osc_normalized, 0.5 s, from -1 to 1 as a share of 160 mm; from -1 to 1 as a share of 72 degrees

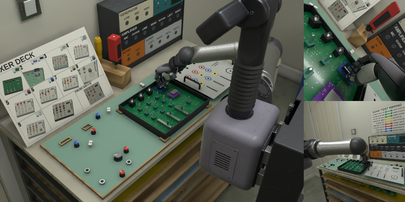R 483 -355 46, 2 1 -100, 100 -9 2, 13, tips 13 26 105, 17 52 106, 4 51 104, -10 50 102. Base. Camera -140 700 970, 42 -65 -64, -84 -54 0

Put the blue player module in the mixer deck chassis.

[0.000, 0.000, 0.027, 0.000, 0.000, 0.000, 0.63, -0.005, -0.132, 0.043, 0.002, 0.090, 0.026, -0.001, 0.030, 0.005, -0.002, 0.026, 0.006, 0.000, 0.000, 0.000]
